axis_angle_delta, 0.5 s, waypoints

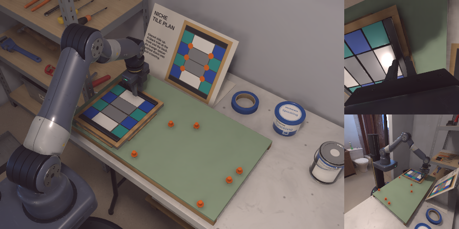R 613 123 815, 0 0 -100, 100 -1 0, 23. Base. Camera -158 -632 1917, 52 39 -76, 60 -80 0

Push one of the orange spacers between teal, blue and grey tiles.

position: -0.8 -3.2 4.0; rotation: 0.00 -0.01 1.00 8.9
base: 0.0 0.0 0.0
